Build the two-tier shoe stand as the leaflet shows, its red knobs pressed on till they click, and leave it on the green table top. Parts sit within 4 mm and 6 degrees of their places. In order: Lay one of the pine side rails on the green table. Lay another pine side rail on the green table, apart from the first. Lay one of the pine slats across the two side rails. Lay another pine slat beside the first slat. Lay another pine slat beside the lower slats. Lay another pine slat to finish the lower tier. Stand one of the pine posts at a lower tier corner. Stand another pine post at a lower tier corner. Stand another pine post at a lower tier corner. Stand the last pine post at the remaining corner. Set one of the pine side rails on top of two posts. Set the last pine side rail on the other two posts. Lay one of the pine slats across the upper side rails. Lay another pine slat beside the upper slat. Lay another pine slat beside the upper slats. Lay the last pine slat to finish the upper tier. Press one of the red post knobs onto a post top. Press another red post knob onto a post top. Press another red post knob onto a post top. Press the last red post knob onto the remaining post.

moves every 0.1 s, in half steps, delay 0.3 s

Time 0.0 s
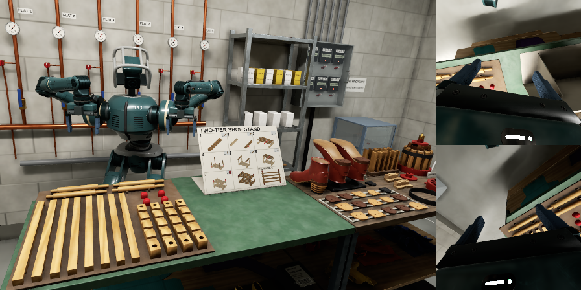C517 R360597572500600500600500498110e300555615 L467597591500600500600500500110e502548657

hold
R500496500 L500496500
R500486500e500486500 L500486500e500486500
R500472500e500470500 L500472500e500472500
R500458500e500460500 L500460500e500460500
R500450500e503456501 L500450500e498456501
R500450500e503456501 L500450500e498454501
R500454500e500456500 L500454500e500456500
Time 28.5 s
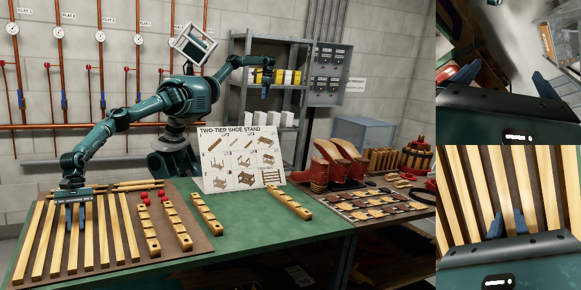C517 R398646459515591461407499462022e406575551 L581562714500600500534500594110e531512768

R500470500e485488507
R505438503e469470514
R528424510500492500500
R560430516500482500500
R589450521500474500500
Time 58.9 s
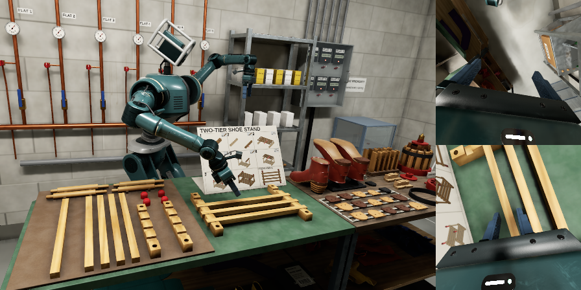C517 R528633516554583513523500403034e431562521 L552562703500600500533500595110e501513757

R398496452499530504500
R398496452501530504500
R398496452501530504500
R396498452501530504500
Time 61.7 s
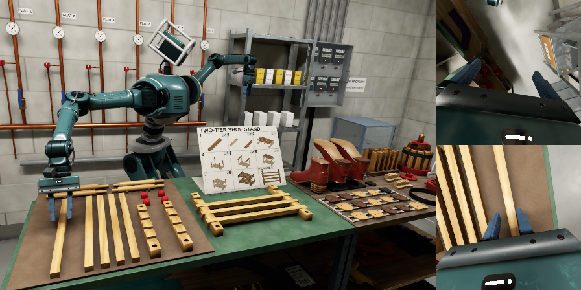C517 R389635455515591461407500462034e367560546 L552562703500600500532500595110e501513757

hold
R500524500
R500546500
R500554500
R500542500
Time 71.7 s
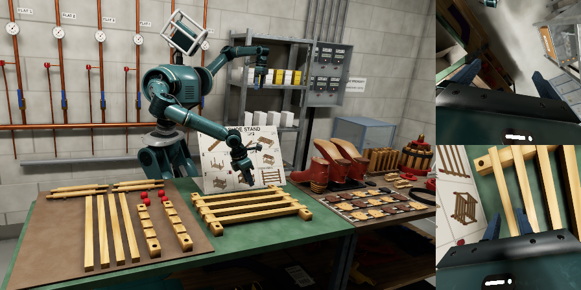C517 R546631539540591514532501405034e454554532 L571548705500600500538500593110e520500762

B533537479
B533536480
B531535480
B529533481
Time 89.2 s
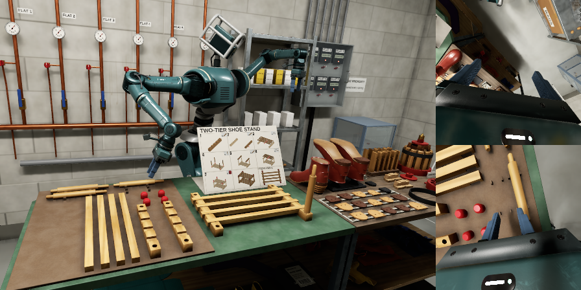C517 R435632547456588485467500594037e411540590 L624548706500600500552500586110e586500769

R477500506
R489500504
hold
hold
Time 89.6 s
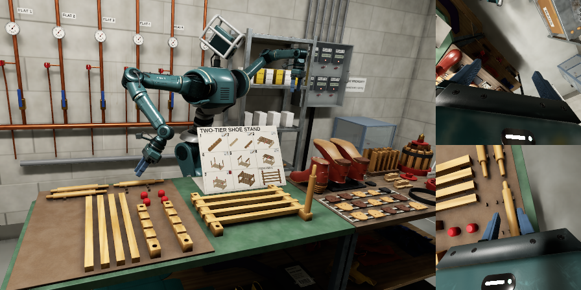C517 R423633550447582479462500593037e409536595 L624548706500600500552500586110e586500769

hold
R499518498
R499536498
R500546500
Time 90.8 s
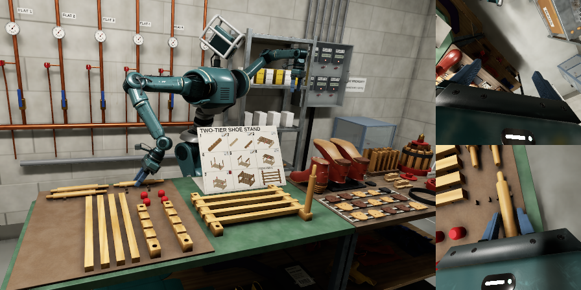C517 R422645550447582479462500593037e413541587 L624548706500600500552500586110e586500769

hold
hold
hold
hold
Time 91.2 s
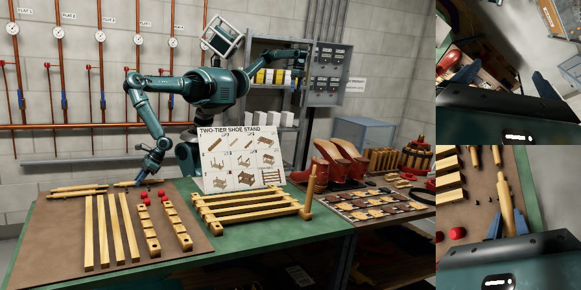C517 R422645550446581479462499593024e413541587 L624548706500600500552500586110e586500769

R501468502
R505434503499500498500e472478549
R522410503502498493500
R545404502504496488500
R566408501507492483500
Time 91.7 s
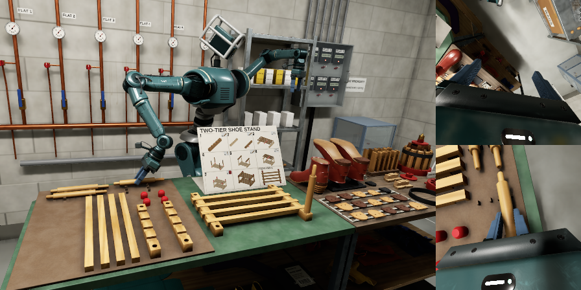C517 R422641550446582479462499593024e412540588 L624548706500600500552500586110e586500769

R579414503510492480500
R583416504512492479500e490500520
R586418505511492477500
R590422506511492475500
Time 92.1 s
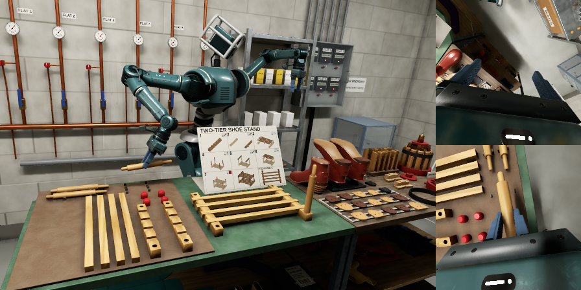C517 R432622551455587480459500591024e407533599 L624548706500600500552500586110e586500769

R597428506513490475500
R607442505515490474500
R614458507516490472500e525528443
R620476507518488471500e531530435
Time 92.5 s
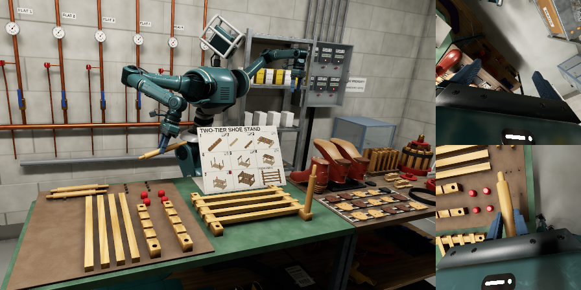C517 R448607552469594485455500589024e406534601 L624548706500600500552500586110e586500769

R623490508519488468500e541522432
R623506510522488470500e546518430
R623514510520488470500e549516433
R621518510520488470500e551512439
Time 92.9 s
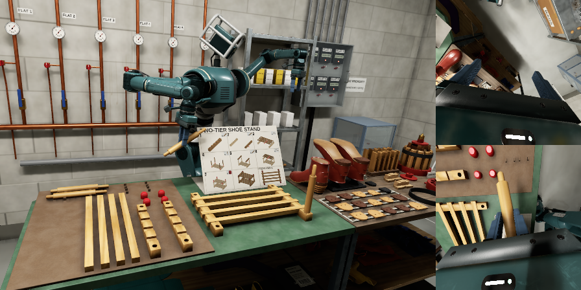C517 R474597553491600496447499585024e411539591 L624548706500600500552500586110e586499769

R621518510522490470500e556514439
R621518510522490470500
R621518508522488472500
R619520509523488473500
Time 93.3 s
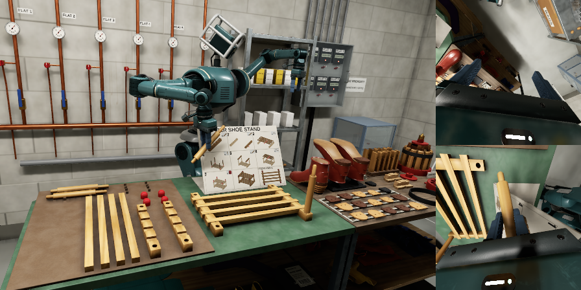C517 R500600556512599511439499580024e421542576 L624548706500600500552500586110e586499769

R620518511523490473500
R620518511523490473500
R619516509523490473500
R619516509525490473500
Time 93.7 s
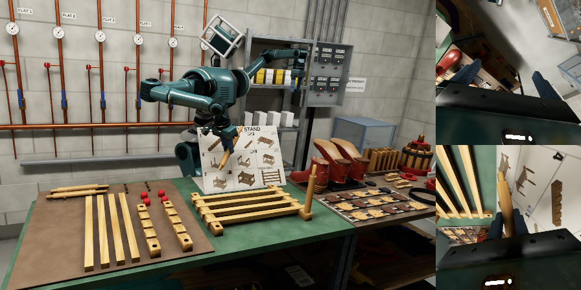C517 R525604558529591529433498574024e436544564 L624548706500600500552500586110e586500769

R617516510525488473500
R615516510525488475500
R612516507524490477500
R595524507521492480500e596536496
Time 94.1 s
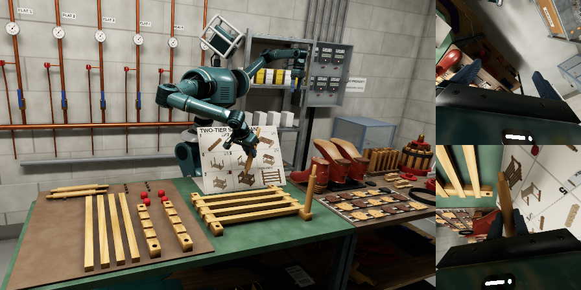C517 R550607560542578547427498568024e454547556 L624548706500600500552500586110e586500769

R571534506516494484500
R541538503510496491500
R517534501
R504524499
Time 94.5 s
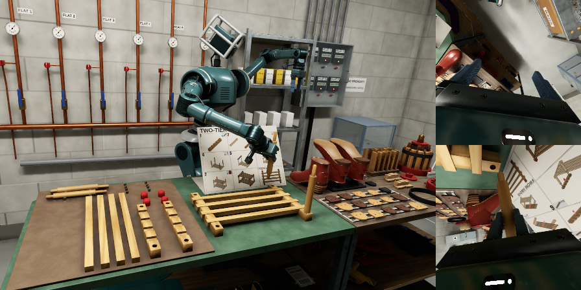C517 R572611562549561562422499562024e476555553 L625548706500600500552500586110e586500769

R499512498
R499506498500500500500
R500502500
hold
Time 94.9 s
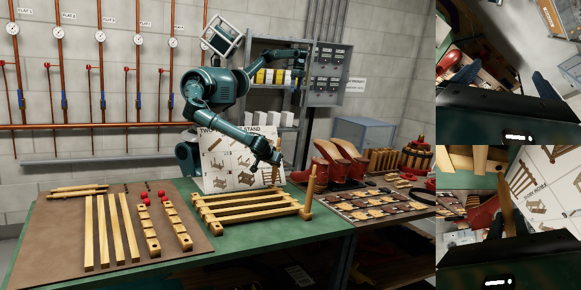C517 R576617562550558564421500561024e483560554 L624548706500600500552500586110e586500769

hold
hold
R500504500
R500508500
R500512500
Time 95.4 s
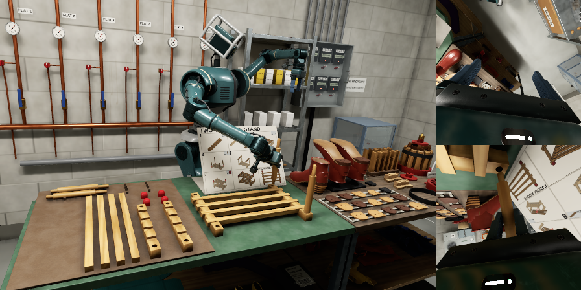C517 R576618562550558564421499561024e483560554 L624548706500600500552500586110e586500769

R500512500
R500510500
R500510500
R500510500
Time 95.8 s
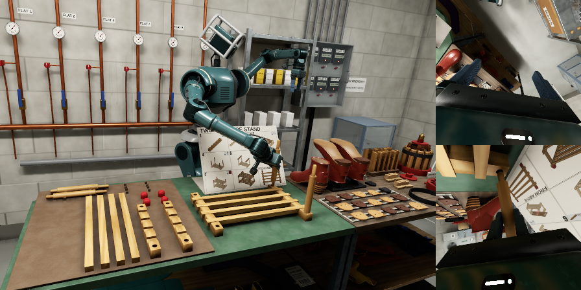C517 R576620562550558564421499561024e484561554 L624548706500600500552500586110e586500769

R500512500
R500512500
R500512500502500499500
R500510500
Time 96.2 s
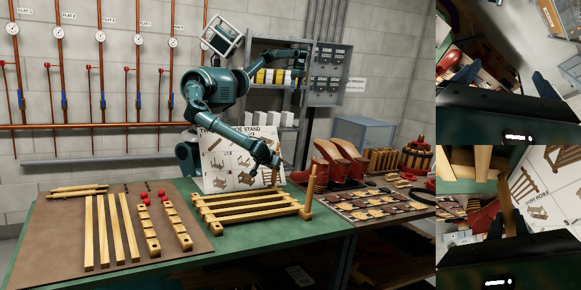C517 R576622562550558564421500561024e484562554 L624548706500600500552500586110e586500769

R500510500
R500510500
R500510500
R500506500
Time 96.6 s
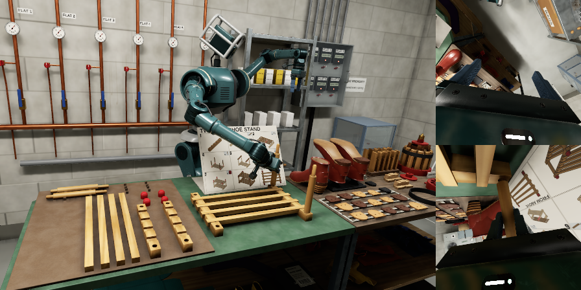C517 R576624562550558565421499561024e485563555 L624548706500600500552500586110e586500769

hold
hold
R500500500500500500513
hold
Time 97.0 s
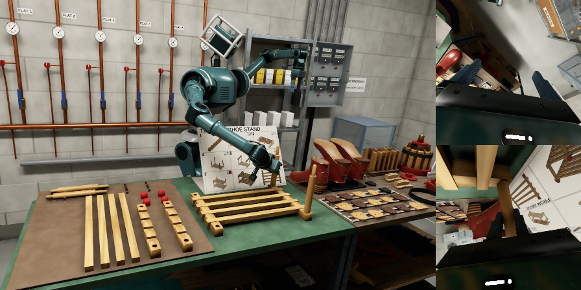C517 R576626562550558565421499561024e486564555 L624548706500600500552500586110e586500769

hold
hold
R493494492
R482480478
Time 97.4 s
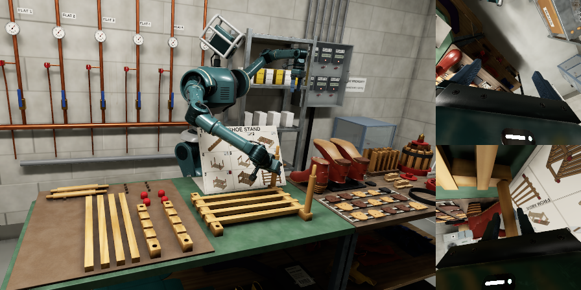C517 R576626562550558565421499561037e486564555 L624548706500600500552500586110e586500769

R474470465
R471466463
R474470466
R481476475
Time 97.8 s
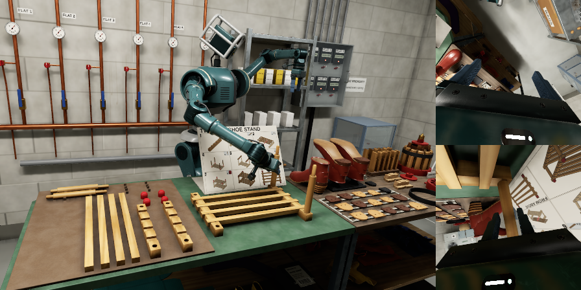C517 R573623559550558565421499561037e484563555 L624548706500600500552500586110e586500769

R488486483
hold
hold
hold
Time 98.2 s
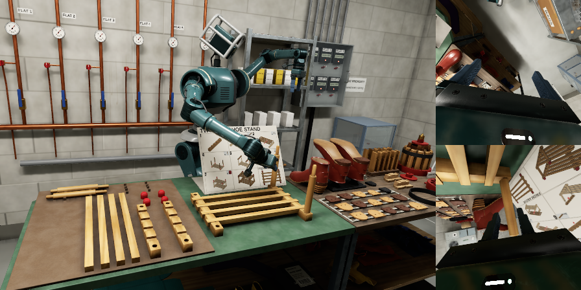C517 R568618553550558565421499561037e481560554 L624548706500600500552500586110e586500769

B499498500
B495493499
B490485499
B485477498
B482471498
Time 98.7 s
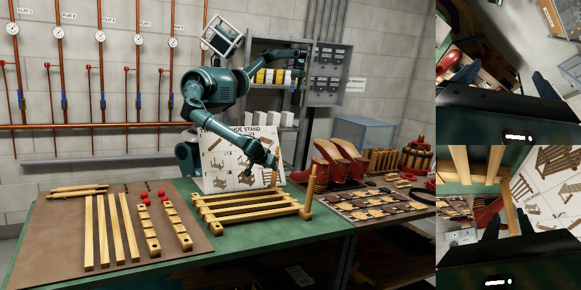C517 R568617552550558565421499561037e481560554 L624548706500600500552500586110e585500769

R497500499 B480468497
B479467497
B479468497
B481471498
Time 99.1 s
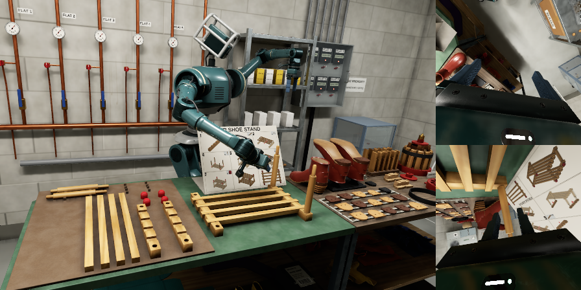C517 R558617548550558565421499562037e471560549 L615548701500600500552500585110e577500765

B485476498
B490483498
B495491499
hold
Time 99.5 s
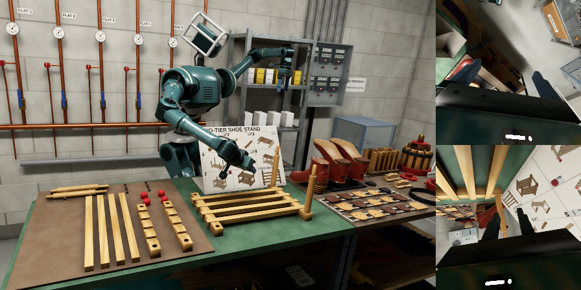C517 R543617540551557564422499562037e455560543 L601548693500600500553500585110e563500757

hold
hold
hold
hold
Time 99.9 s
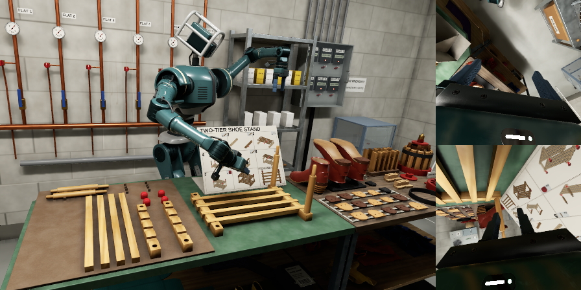C517 R537617538551557564422499563037e450560540 L596548690500600500553500585110e558500754

hold
R496500499498500501500
R469504496494502506500
R438510491485506513500
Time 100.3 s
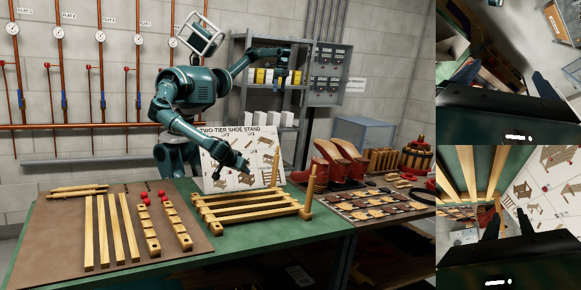C517 R538617538551558564422499563037e450560540 L596548690500600500553500585110e559500754

R409514486478508518500
R394514485475510521500
R385516483474510523500
R385516483475510525500
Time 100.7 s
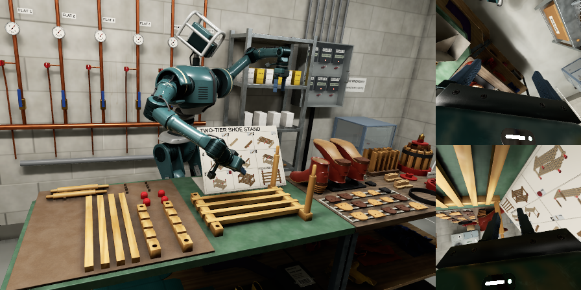C517 R531618537549563560423499564037e444557540 L596548690500600500553500585110e559500754

R387516483477510525500
R387514483477510525500
R384514481477510527500
R384514481477508527500
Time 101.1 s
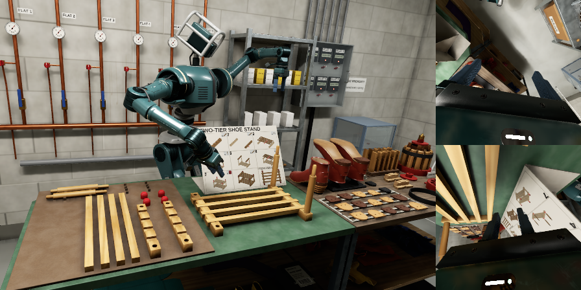C517 R508621534541580543428499570037e424550543 L596548690500600500553500585110e559500754

R383514484477508527500
R383512484478510528500
R383512484478510528500
R384512481478510528500e452482539
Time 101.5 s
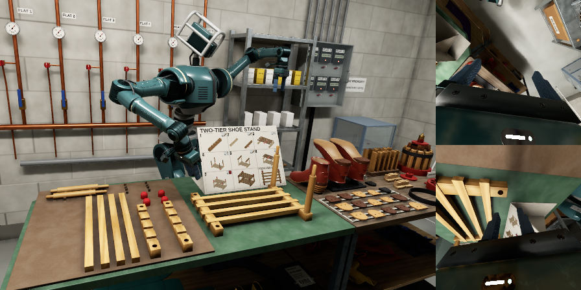C517 R484624530528592526433499575037e409545550 L596548690500600500553500585110e559500754

R382512482480510528500
R383510484480510528500
R381512485480510530500
R383510484480510530500
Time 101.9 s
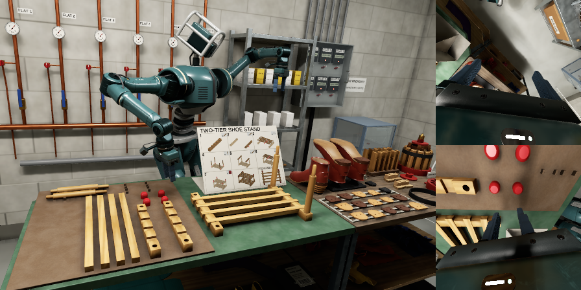C517 R460627526510599509439499579037e397540558 L596548690500600500553500585110e559500754

R383510484480510530500
R381508485482510529500e480482528
R381508485483510531500
R381506485483510531500
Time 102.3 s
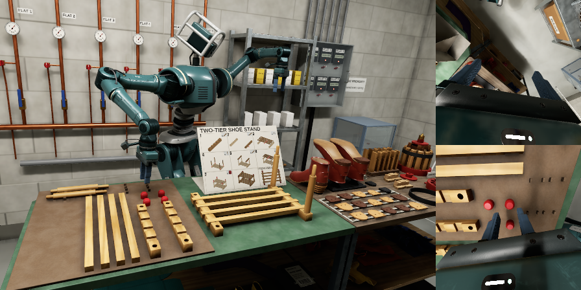C517 R435629523490599494445499584037e390535565 L596548690500600500553500585110e559499754

R382506486483510531500
R382506486483510531500
R384506486483510533500e499498503
R386504487485510532500
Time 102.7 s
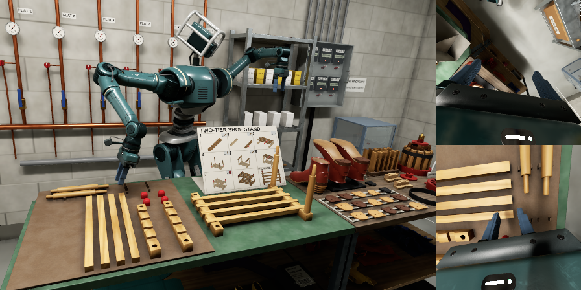C517 R410630520468593483451499587037e387531570 L596548690500600500553500585110e559499754

R397504488487508530500
R410502490489508525500
R434502492491506518500
R456502495494504513500
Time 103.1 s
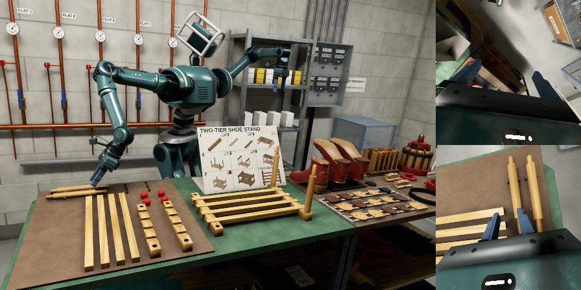C517 R386631517447581476458500591037e387530570 L596548690500600500553500585110e559500754

R477502499
R489500499499500504500
hold
R500500500500500500500
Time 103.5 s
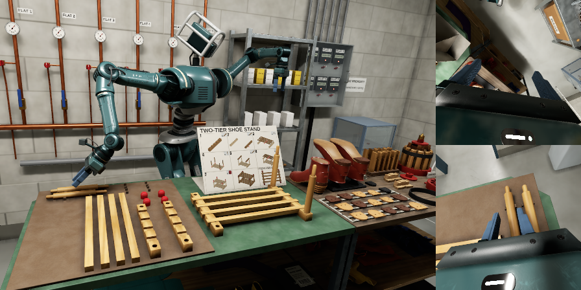C517 R371632515435571473462500592037e389531568 L596548690500600500553500585110e558500754

hold
hold
R500518500
R500536500
R502548499
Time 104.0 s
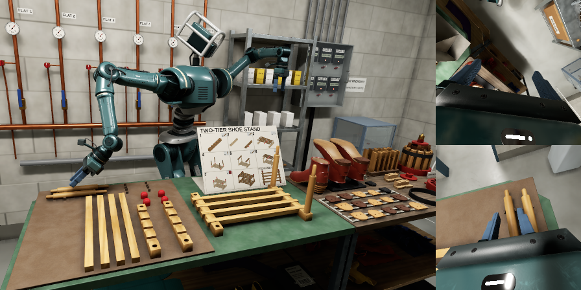C517 R370632515434570473462500592037e389531568 L596548690500600500553500585110e559500754

R502546499
R500538500
R500530500
R499516503
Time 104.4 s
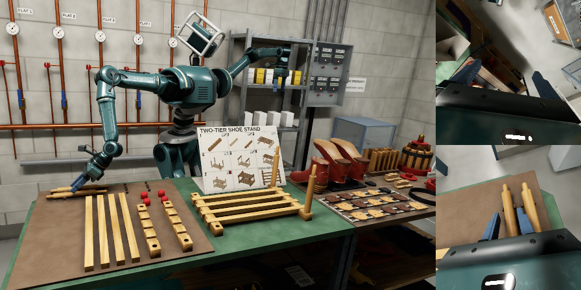C517 R370639515434570473462500592037e391534564 L596548690500600500553500585110e559500754

R501506502
hold
R500500500500500500463
hold
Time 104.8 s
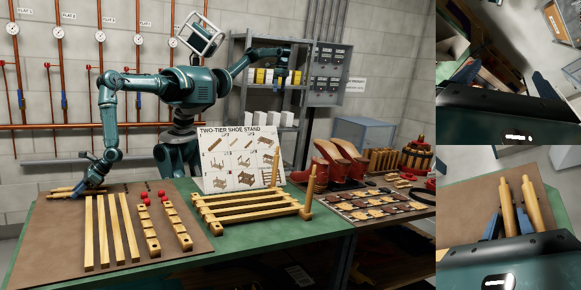C517 R370644515434570473462500592037e395538560 L596548690500600500553500585110e559500754

hold
hold
hold
hold
R502470499
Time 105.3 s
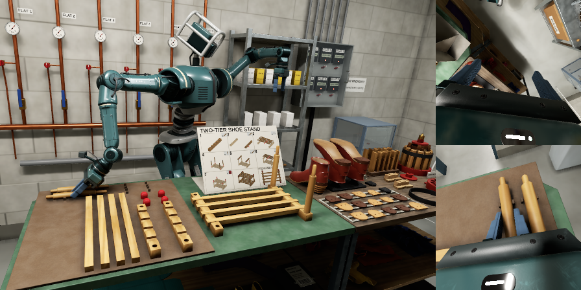C517 R370644515434570473462500592024e395538560 L596548690500600500553500585110e559500754

R508440497501502497500
R533428491505504490500e463468546
R565436481508506480500
R590452472510510473500
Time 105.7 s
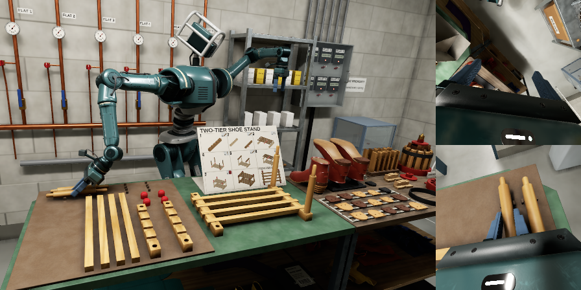C517 R370640515434570473462500593024e394537561 L596548690500600500553500585110e559500754

R601466469511512469500
R608474469510512467500
R608474469510510467500
R609474468508510468500e513524481
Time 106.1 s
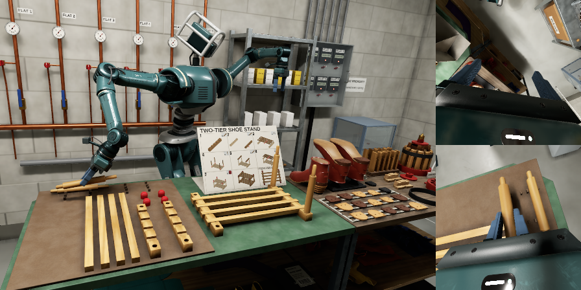C517 R384628511444581481468499595024e388532568 L596548690500600500553500585110e559500754

R609472466508512468500
R609472466508512466500
R608472469508512466500
R609472468506510466500
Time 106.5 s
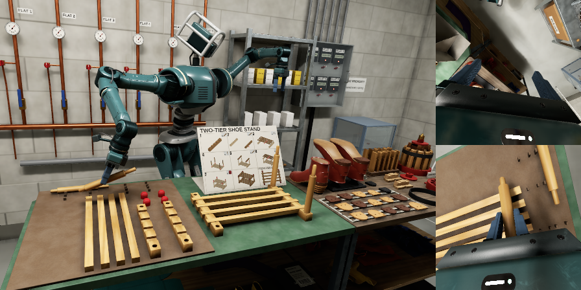C517 R407623504464593491475500597024e391535565 L596548690500600500553500585110e559500754

R611472465505510465500
R611474465505512465500
R611474465503512465500
R613478465503512465500
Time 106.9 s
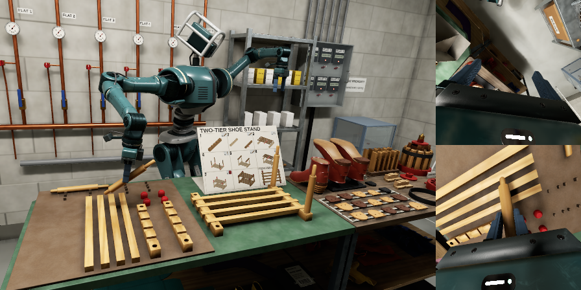C517 R430617497487599498483500599024e396539559 L596548690500600500553500585110e559500754

R612480463503512465500
R612482463501512464500
R612484463501512464500
R612488463501512464500
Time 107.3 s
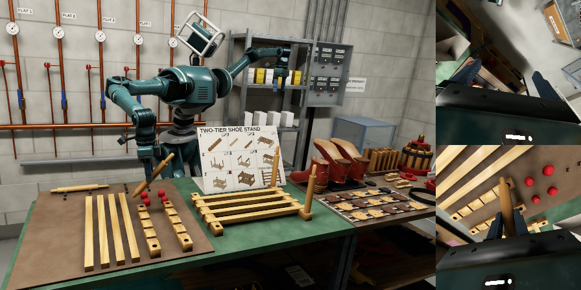C517 R453612490512599502492499600024e405543552 L596548690500600500553500585110e559500754

R614490462499512465500
R614494462499512465500e558512477
R612498463499512465500
R609502462497512465500
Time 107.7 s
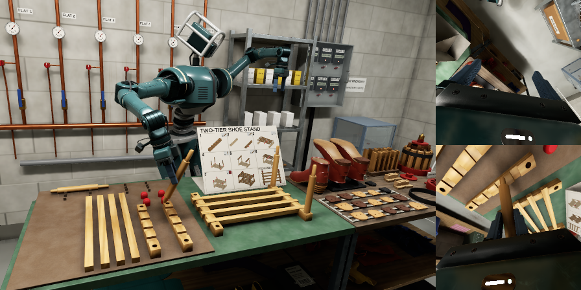C517 R477610482537593500500499600024e416546546 L596548690500600500553500585110e559500754

R604510464495512466500
R587522469495510472500
R566532476497508478500
R537534486
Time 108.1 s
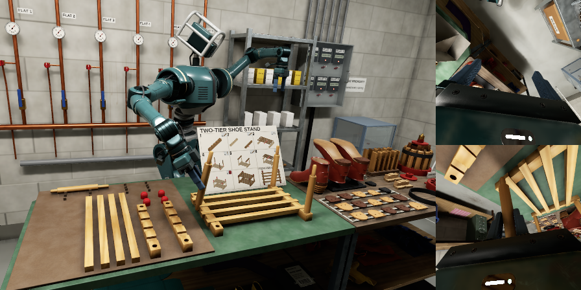C517 R500610475559581495509499600024e429550541 L596548690500600500553500585110e559500754

R515532493498502494500
R502522499
R500512500
hold
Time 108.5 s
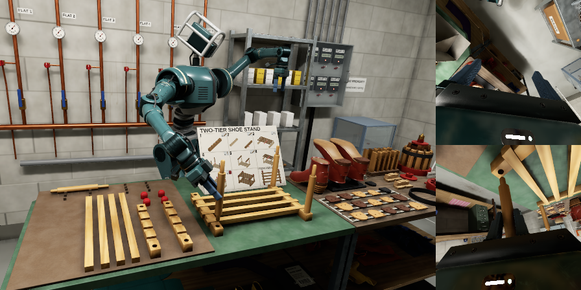C517 R512616470569572491513500599024e441557540 L596548690500600500553500585110e558500754

hold
hold
R500502500
R500506500
